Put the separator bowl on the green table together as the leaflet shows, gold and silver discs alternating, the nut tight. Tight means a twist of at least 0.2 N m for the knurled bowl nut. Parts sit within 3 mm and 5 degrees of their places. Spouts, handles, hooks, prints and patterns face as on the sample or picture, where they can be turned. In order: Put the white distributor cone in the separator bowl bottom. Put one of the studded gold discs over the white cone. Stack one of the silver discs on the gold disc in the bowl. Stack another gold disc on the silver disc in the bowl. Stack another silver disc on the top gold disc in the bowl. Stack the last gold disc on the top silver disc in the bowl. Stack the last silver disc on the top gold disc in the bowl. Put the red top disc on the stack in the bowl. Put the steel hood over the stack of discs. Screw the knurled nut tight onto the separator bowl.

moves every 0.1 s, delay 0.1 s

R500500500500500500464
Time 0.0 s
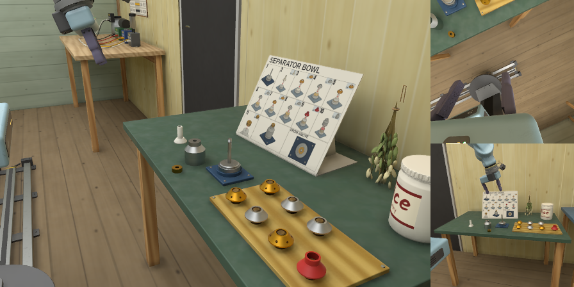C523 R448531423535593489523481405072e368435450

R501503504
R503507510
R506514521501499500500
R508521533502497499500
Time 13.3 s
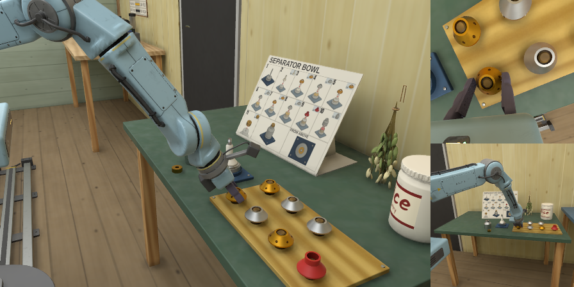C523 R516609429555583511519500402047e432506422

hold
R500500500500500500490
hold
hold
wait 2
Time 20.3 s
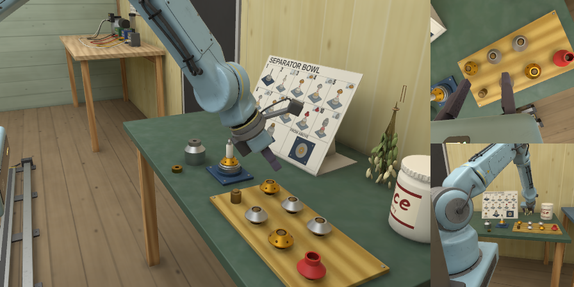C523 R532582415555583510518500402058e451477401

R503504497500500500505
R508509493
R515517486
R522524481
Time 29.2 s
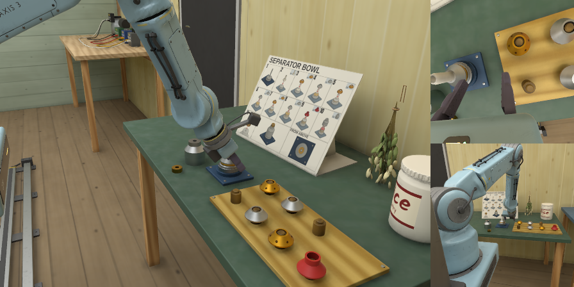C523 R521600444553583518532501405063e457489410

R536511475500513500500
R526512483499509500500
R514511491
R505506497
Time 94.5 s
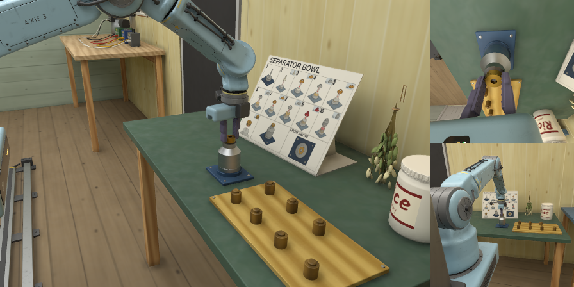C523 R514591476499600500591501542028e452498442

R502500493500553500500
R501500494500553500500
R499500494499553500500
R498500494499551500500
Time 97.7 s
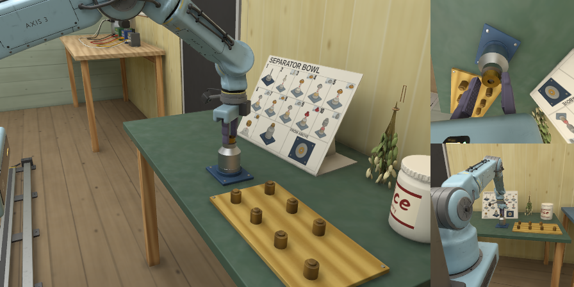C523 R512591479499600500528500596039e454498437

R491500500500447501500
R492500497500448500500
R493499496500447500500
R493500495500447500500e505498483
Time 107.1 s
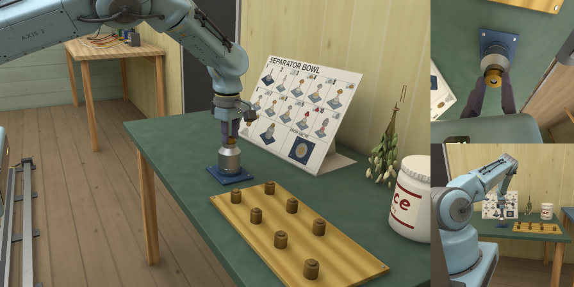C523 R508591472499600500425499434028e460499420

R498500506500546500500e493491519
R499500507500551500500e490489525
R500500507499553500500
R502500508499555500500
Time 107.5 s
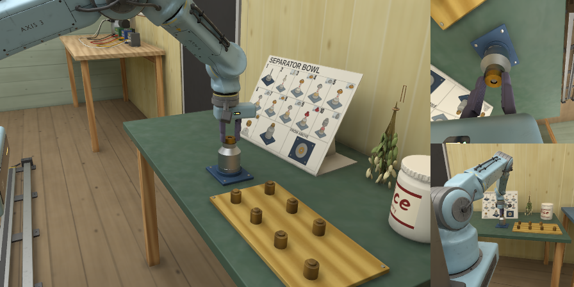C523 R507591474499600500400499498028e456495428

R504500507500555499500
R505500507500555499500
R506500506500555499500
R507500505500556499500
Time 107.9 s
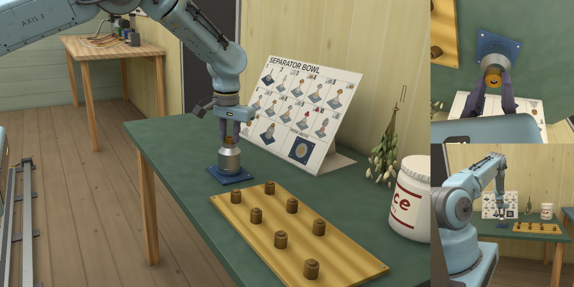C523 R508591477498600500431499573028e454495436

R508500503500556499500
R508500502500556500500
R508500501500554500500
R508500499500555499500
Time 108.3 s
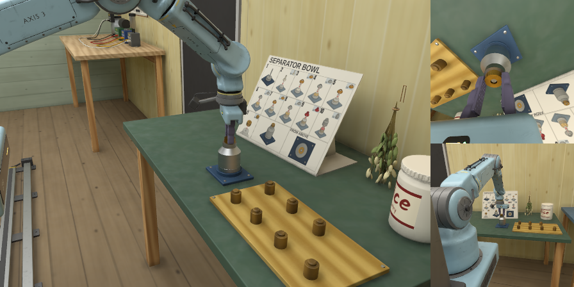C523 R511591478498600500508500600028e452497442

R508500498499556499500e497504510
R507500497499556500500
R506499496500550500500
R505499496500544499500
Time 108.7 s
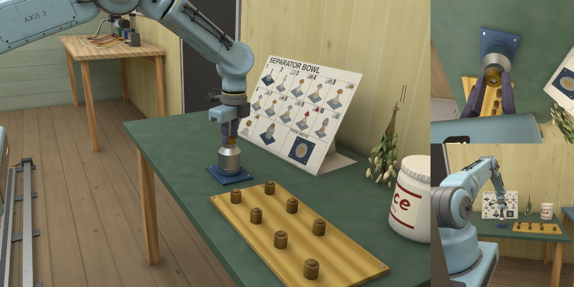C523 R513591476498600500579501562028e451498446

R503499496500538499500
R503499497500532499500
R502499497500530500500
R502499497500530500500
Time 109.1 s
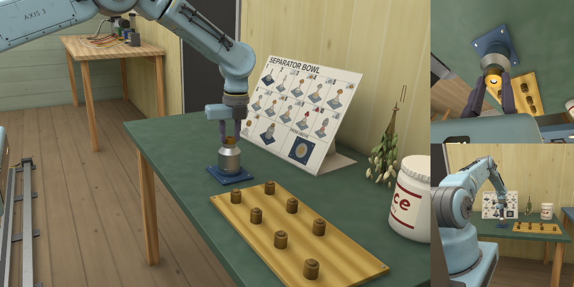C523 R514591475499600500599501512028e449498449

R501500497500531500504
R500500497500531499500
R500500496500530500500
R499500496500530500505
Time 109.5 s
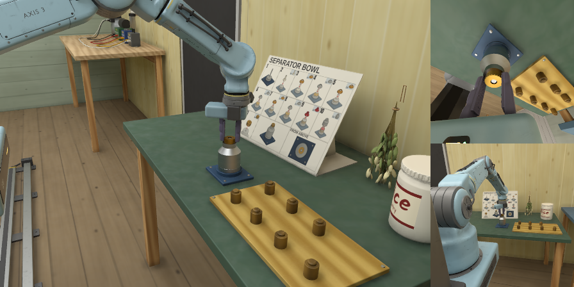C523 R514591473499600500595501467028e447498452

R499500497500531500500
R498500498500530500490
R498500498500519500500
R499500499500507500500
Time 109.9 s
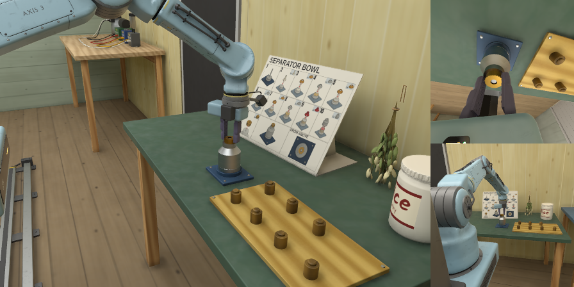C523 R514591472499600500572501431028e446498455

hold
hold
R500500500500503500500
R499500499500507500500
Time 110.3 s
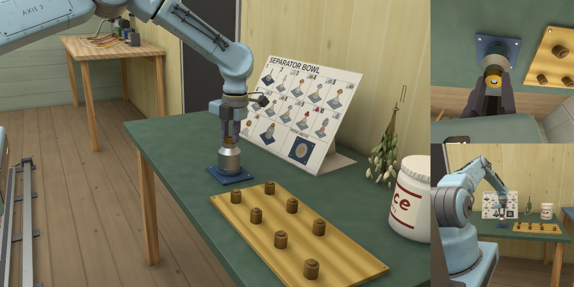C523 R513591472499600500570501429027e445498455

R499500499500506500500
hold
R500500500
hold
R500500500500502500500
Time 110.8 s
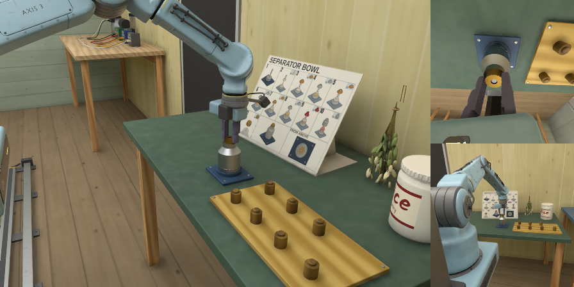C523 R513591472499600500566501425027e445498456

R499500499500509500500
R498500499500518500500
R498500499500523500500
R497500499500524500500
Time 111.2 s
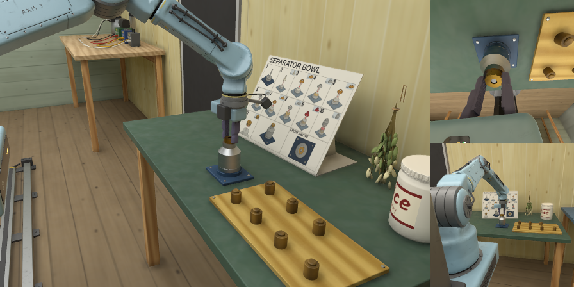C523 R513591471499600500549500413028e444498457

R497500499500524500500
R497500500500523500500
R498500501500515500500
R499500501500506500500
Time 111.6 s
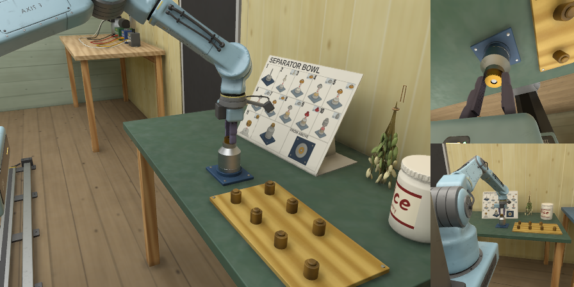C523 R512591471499600500522500402028e442499460

R499500501
hold
R499500501500500500511
hold
hold
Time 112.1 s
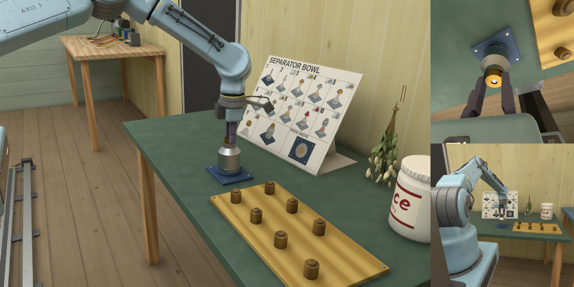C523 R512591471499600500520500402033e442499460

hold
R499499501500500500533
R499495500
R499488498
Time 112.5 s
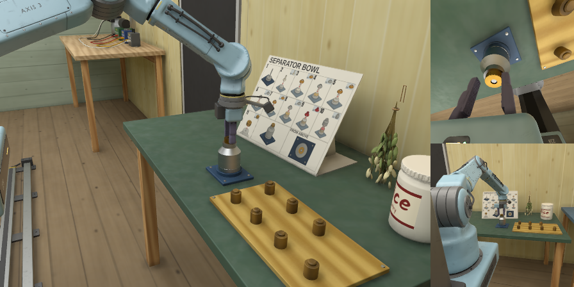C523 R512591471499600500520500402051e442498460

R496476495e495480493
R491467493
R484464491
R479468491
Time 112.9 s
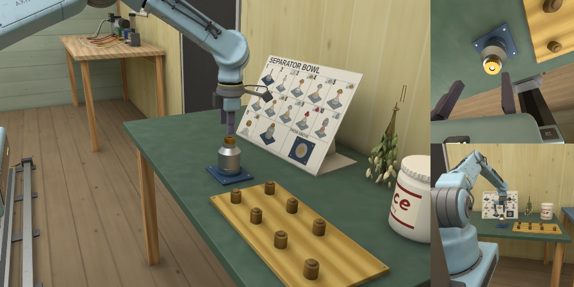C523 R509580468500600500520500402072e437487458

R481477491500500501500
R487487493
R493496497
hold
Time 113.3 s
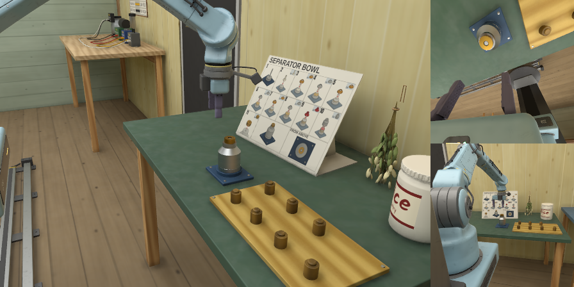C523 R502571465499600500520500402072e432478457

hold
hold
hold
hold
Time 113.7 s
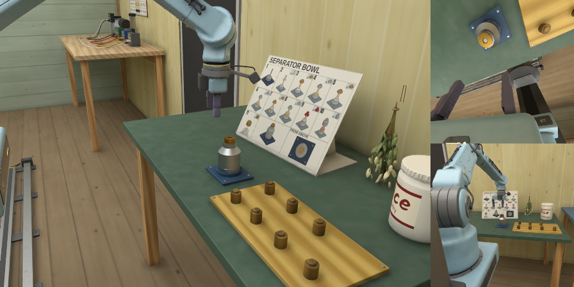C523 R502571465499600500520500402072e432478457

hold
hold
hold
hold
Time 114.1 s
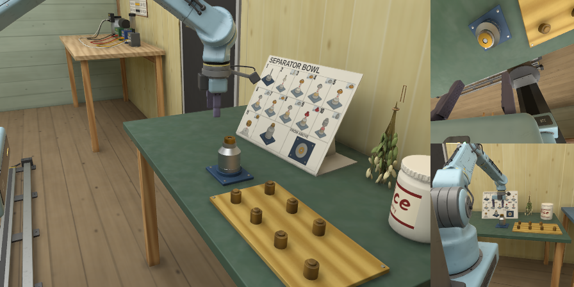C523 R502571465499600500520500402072e432478457

done
